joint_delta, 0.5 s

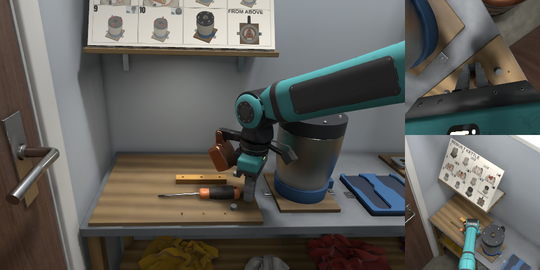R joints -53 -8 125 0 63 -27, 346 376 27, 0 0 -100, -98 18 0, 14. Base. Camera -269 351 451, 89 22 -41, 25 -97 3

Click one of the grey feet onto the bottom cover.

R491470466493567506493
